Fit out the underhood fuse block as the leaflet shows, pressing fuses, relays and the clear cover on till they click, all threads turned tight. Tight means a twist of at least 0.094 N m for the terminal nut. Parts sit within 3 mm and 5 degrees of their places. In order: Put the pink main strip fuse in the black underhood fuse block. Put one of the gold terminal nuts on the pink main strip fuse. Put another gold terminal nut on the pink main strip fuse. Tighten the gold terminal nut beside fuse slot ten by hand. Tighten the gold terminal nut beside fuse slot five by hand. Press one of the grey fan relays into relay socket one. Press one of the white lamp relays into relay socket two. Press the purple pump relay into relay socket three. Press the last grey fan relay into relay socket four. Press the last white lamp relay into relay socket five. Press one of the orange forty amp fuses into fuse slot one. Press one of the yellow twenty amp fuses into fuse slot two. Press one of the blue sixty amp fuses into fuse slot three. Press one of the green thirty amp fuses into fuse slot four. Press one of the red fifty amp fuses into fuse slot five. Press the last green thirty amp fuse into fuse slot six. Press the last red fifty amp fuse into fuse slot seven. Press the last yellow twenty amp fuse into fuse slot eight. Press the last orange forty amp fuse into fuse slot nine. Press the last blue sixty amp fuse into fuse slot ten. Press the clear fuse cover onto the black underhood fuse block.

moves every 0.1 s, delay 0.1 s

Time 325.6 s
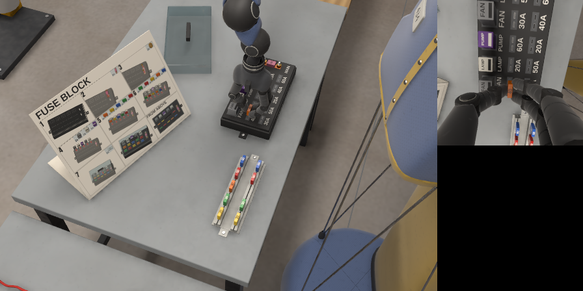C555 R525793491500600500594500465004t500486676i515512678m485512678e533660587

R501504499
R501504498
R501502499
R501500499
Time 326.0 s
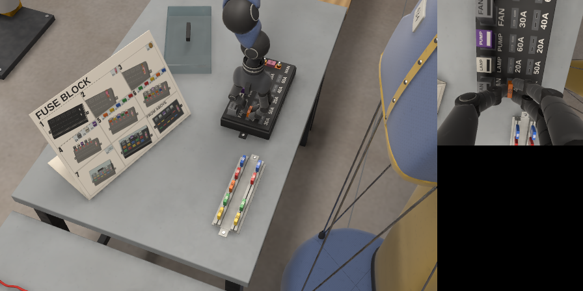C555 R525795491500600500594500465004t500486676i515513678m485512678e533661586

hold
hold
R500505499t500513495i500490496m500489496
R500510500t500519491i500485493m500484493
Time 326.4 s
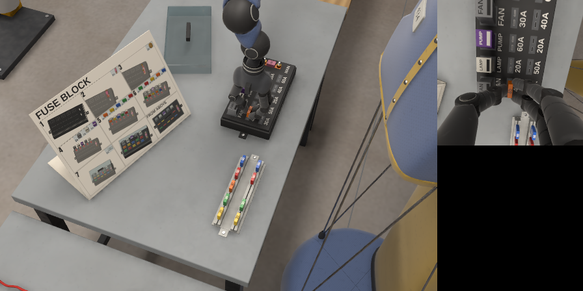C555 R525796491500600500594500465003t500486676i515513678m485512678e533661586

R500511500
R500510499t500519491i500485494m500484493
Rt500520491
hold
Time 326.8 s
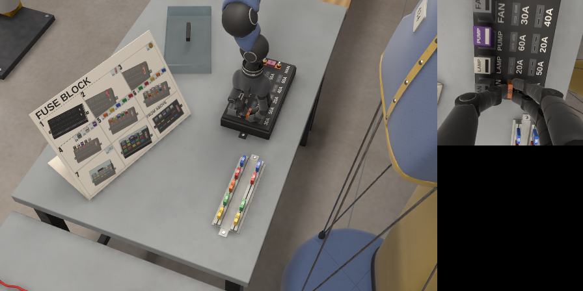C555 R524798491500600500594500465002t500487675i515512677m485512677e533663586

hold
R501500500
R501496500
R501496499
hold
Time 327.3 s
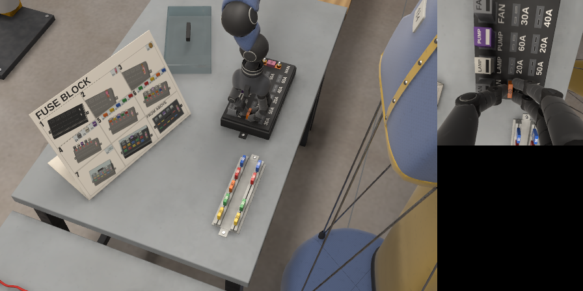C555 R524798491500600500594500465003t500487676i515513678m485512678e533663586

hold
R501498499t500510496i500492497m500491497
R501499499t500500499i500499500m500499500
Rt500499500i500502500m500501500
Rt500498500i500503500m500503500
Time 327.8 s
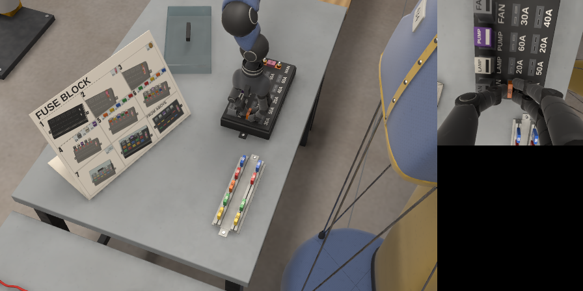C555 R525798491500600500594500465005t500485676i515513678m485512678e533663586

Rt500498500
R501498499i500502500
R501495499i500501500
R501492499
R501489499m500502500
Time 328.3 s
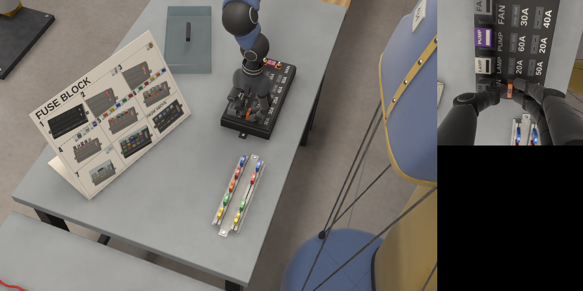C555 R525797491500600500594500465010t500483676i515516678m485515678e533663586

R501485498t500496500i500504500m500505500e500489501
R500484494t500495500i500505500m500506500
R499486487t500495500i500505500
R498489477
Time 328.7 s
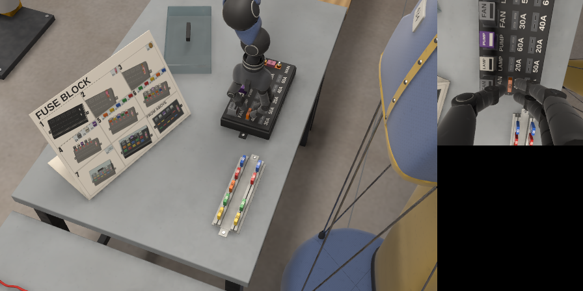C555 R524792490500600499594500465016t500480676i515519678m485519678e532659586

R497493467
R495498456e464506464
R494502446e458509454
R493503441e458512446
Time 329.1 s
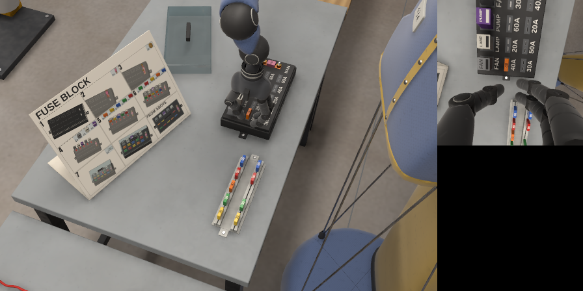C555 R523789476500600499594500465022t500477676i515521678m485521678e520660574

R493503438e461513443
R493503436e465514440
R494504435e468512438
R494504434
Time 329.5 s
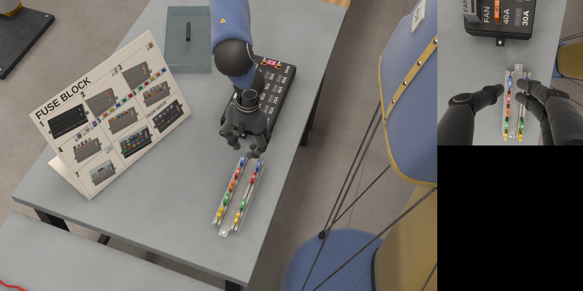C555 R519791450500600500594500465022t500477676i515522678m485521678e501665546

R493503434
R493503438
R494503443e486506448
R495502453e486490451
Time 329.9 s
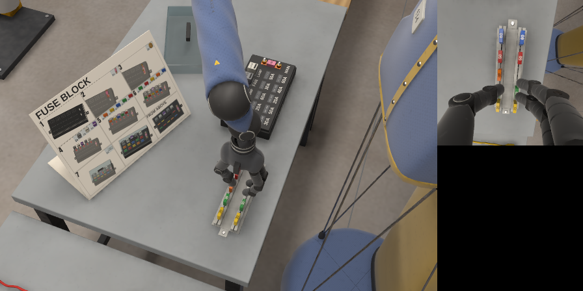C555 R515793421500600500594500465022t500477676i515522678m485521678e490671517

R496501463e488483460
R498501475e494491474
R498500484e498499489
R500500492e500503498
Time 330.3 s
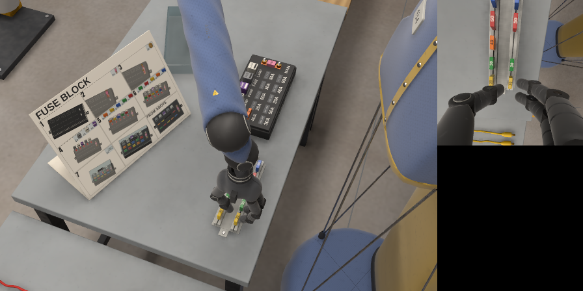C555 R513795404500600500594500465022t500477676i515522678m485521678e485667497

hold
hold
R501501500
R502505500
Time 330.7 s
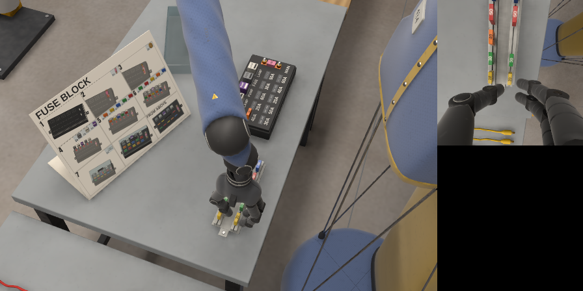C555 R513795402500600500594500465022t500477676i515522678m485521678e485667496

R502510501
R502513502
R501514502
R502514500t500503500i500497500m500497500
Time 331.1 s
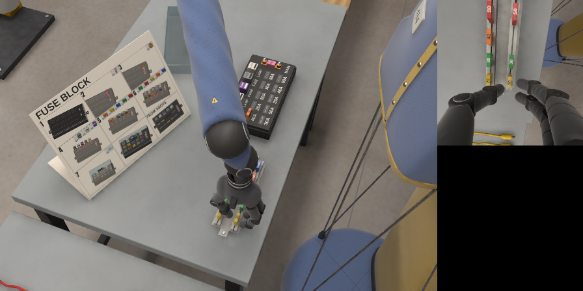C555 R513799403500600500594500465022t500477676i515522678m485521678e486670497

R502510499t500503499i500498499m500497499
R501506499t500503500i500497500m500498500
Rt500503499i500498499m500497499
R501500499t500500501i500499500m500499500
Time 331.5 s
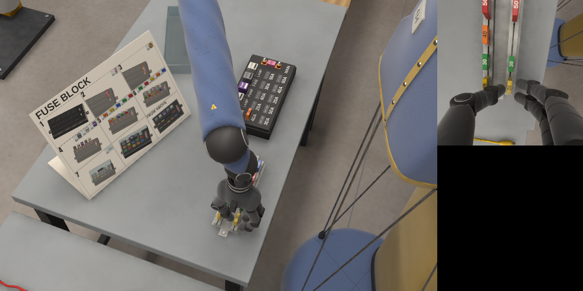C555 R513804404500600500594500465017t500480676i515519677m485519678e487674497

Rt500502499i500498499m500497499
Rt500502501i500499501m500498501
Rt500504501i500497501m500496501
Rt500503501i500497501m500496501
Rt500505500i500495500m500494500
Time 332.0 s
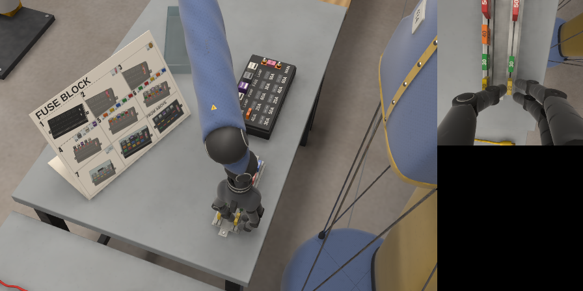C555 R513804404500600500594500465012t500483677i515517678m485516678e487674497

Rt500506500i500495500m500494500
Rt500503500i500495500m500494500
Rt500504498i500497499m500497498
Rt500508496i500494497m500495497
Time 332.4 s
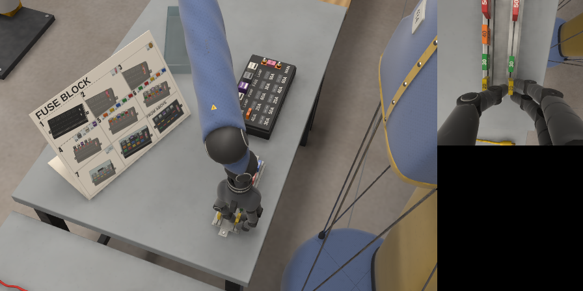C555 R513804404500600500594500465004t500486678i515514679m485511679e487674497

Rt500513494i500492496m500492496
hold
Ri500491497m500492497
Rt500512495
hold
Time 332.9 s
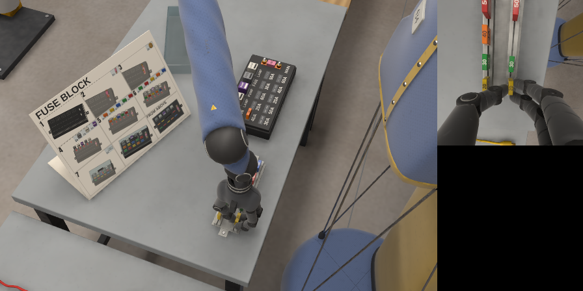C555 R513805404500600500594500465002t500487677i515513678m485510678e487674497

Ri500491496
hold
hold
Rt500506497i500495498m500496498
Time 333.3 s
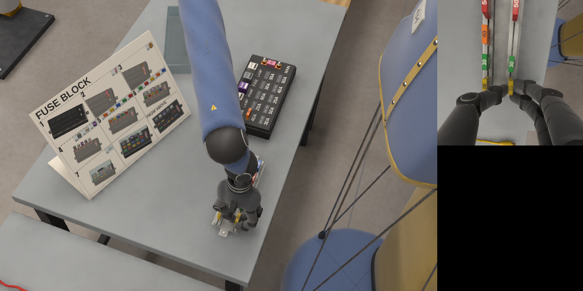C555 R513805404500600500594500465002t500487677i515513678m485509678e487674497

Rt500501500i500500501m500500501
R501499499t500498500i500502500m500502500
Rt500497500i500503500m500503500
Rt500496499i500504499m500504499
Rt500495500i500505500m500508500
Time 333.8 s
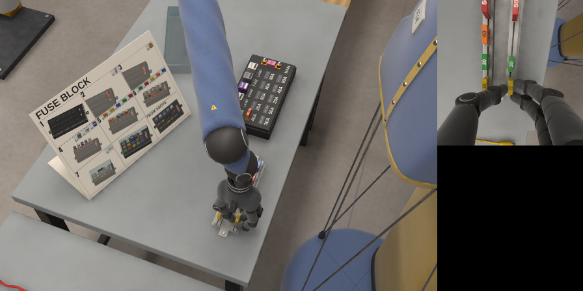C555 R513804404500600500594500465006t500484677i515515678m485511678e487674497

Ri500503500m500506500
Rt500498500
hold
hold
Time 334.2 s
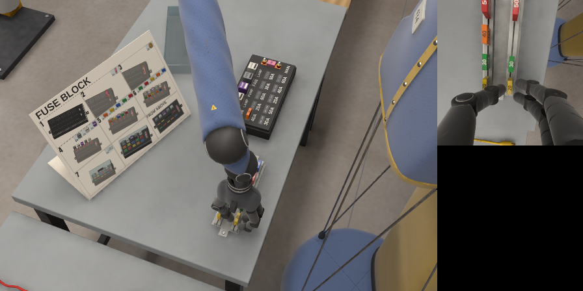C555 R513805404500600500594500465016t500480677i515519678m485518678e487674497

R501499500
R502499503
R503499504
hold
hold
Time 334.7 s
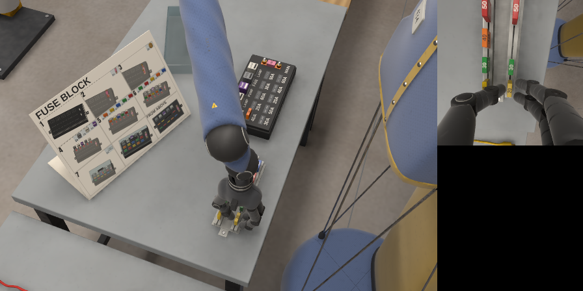C555 R514804405500600500594500465016t500480677i515519678m485518678e487674498

hold
Rt500505500i500495500m500495500
hold
Rt500505500i500495500
Rt500505500i500495500m500495500
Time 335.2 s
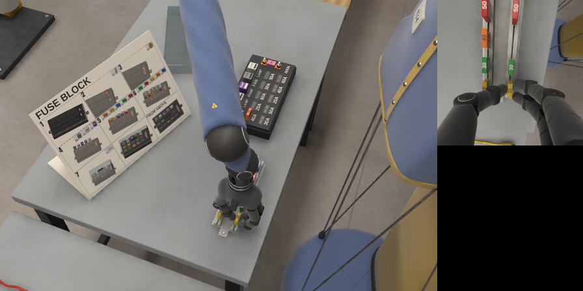C555 R514804405500600500594500465008t500484677i515515678m485514678e487674498

Rt500501500i500495500m500495500
Rt500502499i500498499m500499499
Rt500507497i500496498m500496498
Rt500512495i500493497m500494497
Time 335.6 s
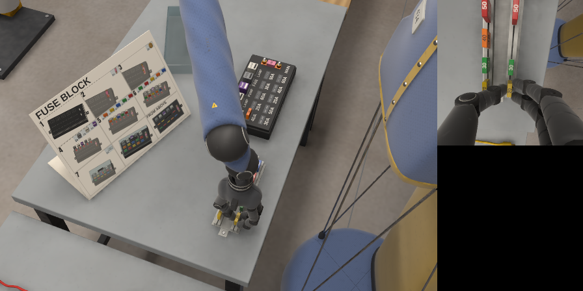C555 R514804405500600500594500465006t500484677i515513678m485513678e487674498

Rt500512495i500492497m500492497
Rt500512495i500491496m500491496
hold
hold
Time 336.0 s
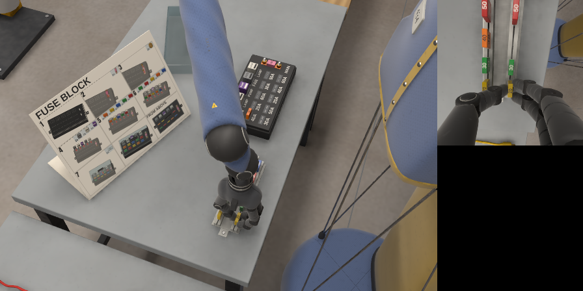C555 R514804405500600500594500465004t500486676i515512678m485513678e487674498

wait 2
R501496499t500510496i500493497m500493497
R501492499t500508497i500494498m500494498
R501488499t500507497i500495498
R501485499m500495498
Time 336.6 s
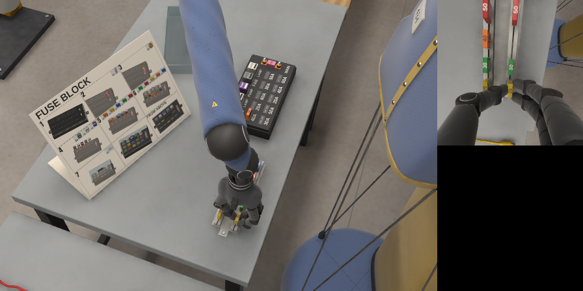C555 R514803405500600500594500465004t500486676i515513678m485513678e487673498

R501479499t500506497i500496498
R501474499t500506498e496480505
R501472504e497478506
R502471510t500505498i500496499m500496499e498477514
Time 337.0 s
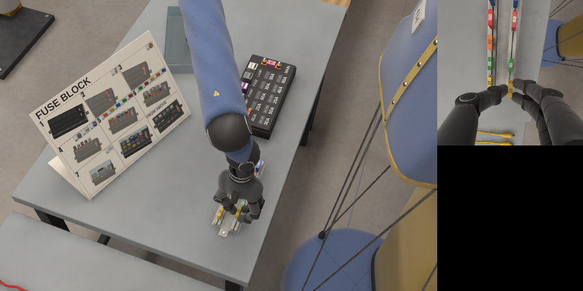C555 R514794405500600499594500465004t500486676i515513678m485513678e485667499

R504473519
R505477528
R507483539500501499500
R508489547m500495498
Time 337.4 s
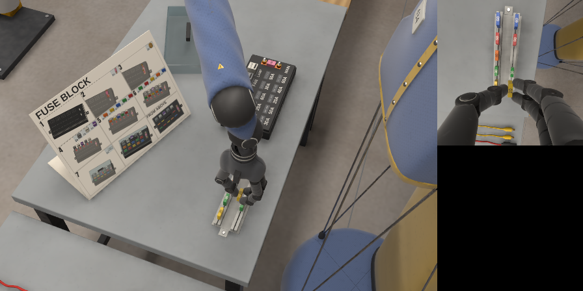C555 R515783414500600499594500465005t500486676i515513678m485513678e486658508

R510494554e517490556
R510497557501500500500
R510499558
R510500559501501500500
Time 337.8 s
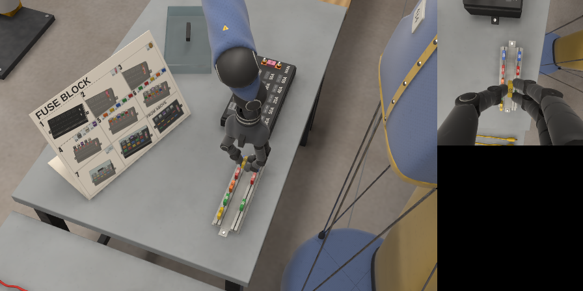C555 R519780438500600499594500465005t500486676i515513678m485513678e493654533

R510499559e536493565
R510499559e541492564
R510499557e546493564
R510500556501501499500e549493560
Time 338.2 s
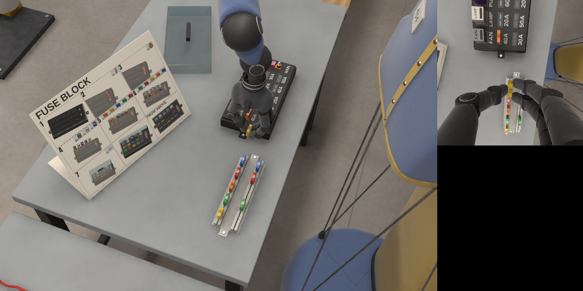C555 R523780464500600499593500464005t500486676i515513678m485513678e508651561

R509502553e551495556
R508505550e553498552
R508511543e548503542
R507516534e539506531
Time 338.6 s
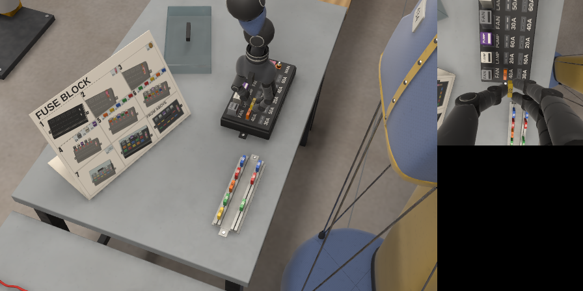C555 R527781489501600499593499463005t500486676i515513678m485513678e530649586

R504517523e528508520
R502516514e519508514
R502515506e510508507
R502511501e505506504
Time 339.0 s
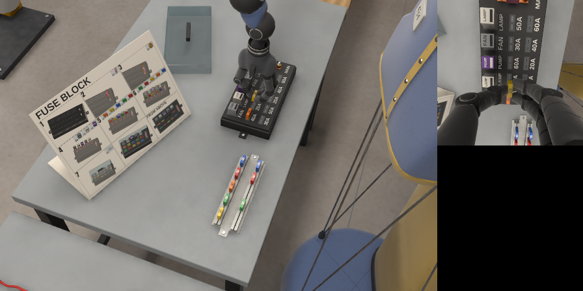C555 R529789501501600500593499463005t500486676i515513678m485513678e542653594

R501505500
R501501499500501501500
hold
hold
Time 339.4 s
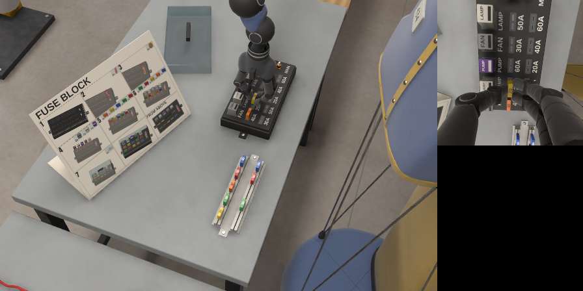C555 R529793502500600500593500462005t500486676i515513678m485513678e542654595

hold
Rt500506498i500495498m500495498
Rt500510496i500492497m500492497
Rt500511495i500491496m500490496
Rt500511495
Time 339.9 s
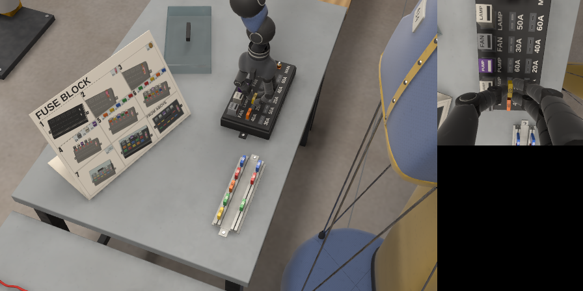C555 R529793502500600500593500462004t500486676i515513678m485513678e543654595

hold
hold
R501500498500498500500
R501502498
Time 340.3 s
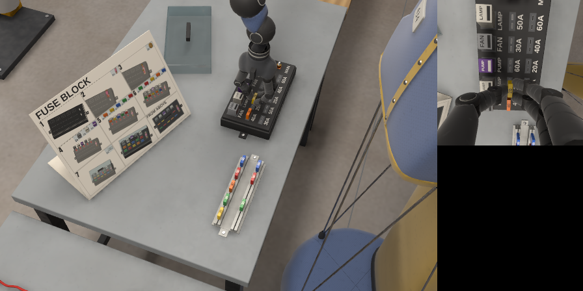C555 R529793502500600500593500463004t500486676i515512678m485513678e543654595

R501503498500499500500
R501504498
R501504499
R500503499
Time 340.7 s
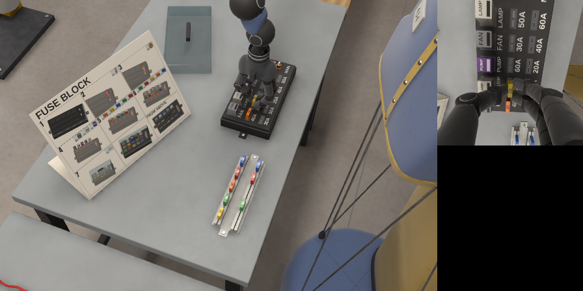C555 R529795501500600499593500464004t500486676i515512678m485513678e542656594

hold
R501501499
hold
R501500499
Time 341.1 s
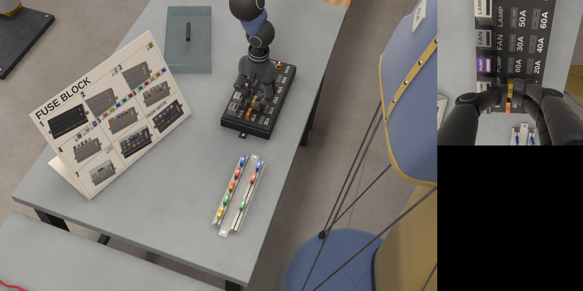C555 R529796501500600499593500464003t500486676i515513678m485512678e542656594

R501501499t500513494i500489496m500489495
R500505499t500519491i500485494m500484493
R500510499i500484494
R500510499t500519491m500484493
R500510499t500520491i500484494m500485494
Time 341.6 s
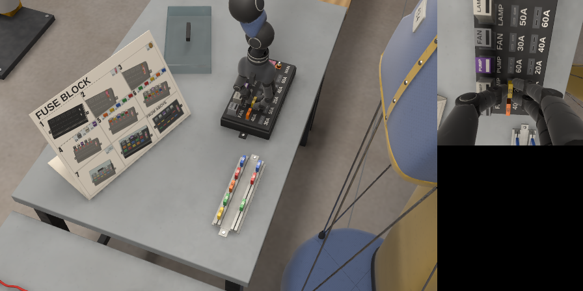C555 R529797501500600499593500464003t500487676i515512677m485512677e542658594

hold
R501506499
hold
hold
R501501499
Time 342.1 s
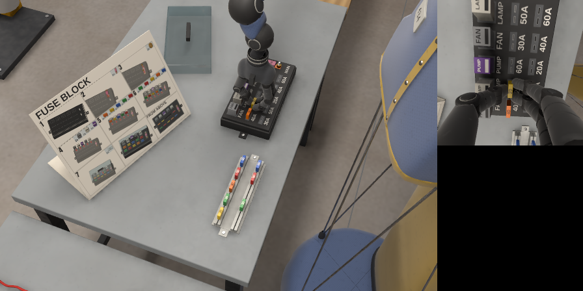C555 R529798501500600499593500464002t500487676i515512677m485512677e542658594

R501496499
R501496499
hold
hold
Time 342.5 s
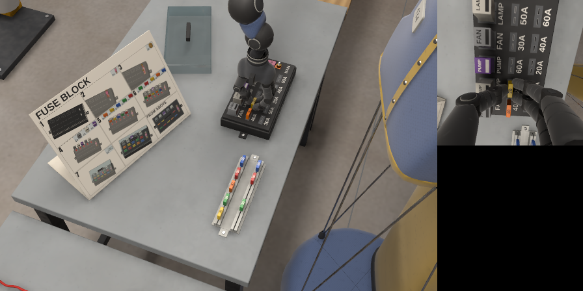C555 R528798501500600499593499464003t500487676i515513678m485512678e542658594

R501498499t500510496i500492497m500492497
R501499499t500500499i500499500m500499500
Rt500499500i500502500m500502500
Rt500498500i500503500m500503500
Rt500498500i500503500m500503500
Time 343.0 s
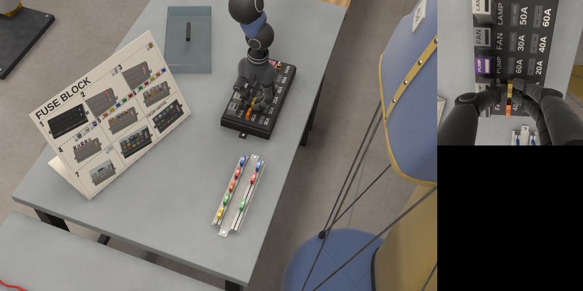C555 R529798501500600499593500464007t500484677i515514678m485514678e542658594

R501498499
R501495499
R501492498i500501500
R501488498t500499500e500490500
R501485498t500496500i500504500m500504500e500488500
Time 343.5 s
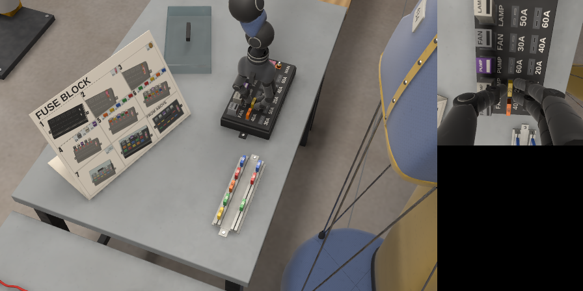C555 R529796501500600499593500464011t500483677i515516678m485516678e543657594

R501485493t500495500i500505500m500505500e499493499
R501486487m500505500
R501490478
R501495468t500499500
